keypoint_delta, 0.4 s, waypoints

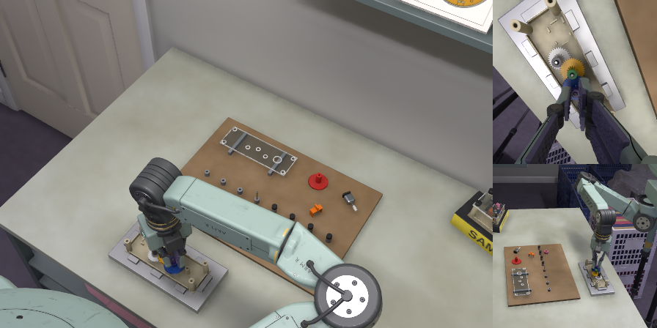R -140 1078 589, 1 100 0, 89 -1 45, 9. Base. Camera 1148, 0 80 61, 100 -1 0

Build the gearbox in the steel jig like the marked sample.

R502500500483500493510501506 B500500500
